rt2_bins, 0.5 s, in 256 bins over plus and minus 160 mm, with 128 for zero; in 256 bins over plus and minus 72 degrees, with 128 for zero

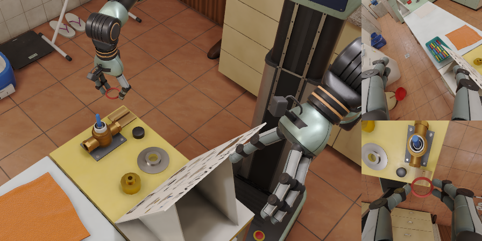R 347 -405 152, 0 0 -100, 8 -100 0, 42, tips 0 -30 145, 12 29 146, -12 29 146. L 590 152 485, 70 -27 -66, -60 -72 -34, 126, tips 0 75 145, 12 -74 147, -12 -74 147. Base. Camera 938 245 1036, -53 -36 -77, -57 82 1

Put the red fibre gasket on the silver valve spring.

0 191 138 117 128 128 145 199 128 128 128 128 128 128 128 128 128 129 128 128 128 128 128 0 128 128 128 128 128 128 128 128 128 128 128 128
